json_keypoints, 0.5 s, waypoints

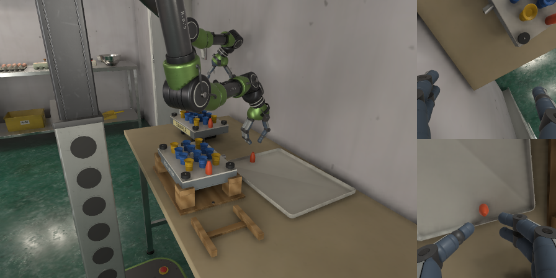R 514 -46 104, -8 1 -100, -98 18 8, 34, tips 0 -26 145, 12 25 146, -12 25 147. L 648 450 239, 0 0 -100, -77 64 1, 126, tips 0 75 145, 12 -74 147, -12 -74 147. Base. Camera -156 -851 535, 45 80 -38, 87 -49 1
{"right": {"points": [523.9, -47.3, 223.8, 540.3, -51.1, 102.0, 487.4, -41.5, 106.5], "thumb": [0.0, -26.0, 145.4], "index": [11.5, 24.8, 146.4], "middle": [-11.5, 25.2, 146.5]}, "left": {"points": [648.8, 449.7, 359.5, 592.4, 497.1, 239.9, 704.5, 403.3, 239.1], "thumb": [0.0, 75.2, 145.4], "index": [11.5, -74.1, 146.5], "middle": [-11.5, -74.1, 146.5]}, "base": [0.0, 0.0, 0.000]}

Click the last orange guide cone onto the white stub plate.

{"right": {"points": [525.8, -46.5, 147.8, 544.2, -49.1, 26.2, 491.0, -40.0, 30.0], "thumb": [0.0, -25.1, 144.7], "index": [11.5, 24.8, 146.5], "middle": [-11.5, 25.4, 146.5]}, "left": {"points": [647.9, 449.4, 360.0, 591.5, 496.8, 240.4, 703.5, 403.0, 239.6]}, "base": [0.1, 0.1, 0.000]}
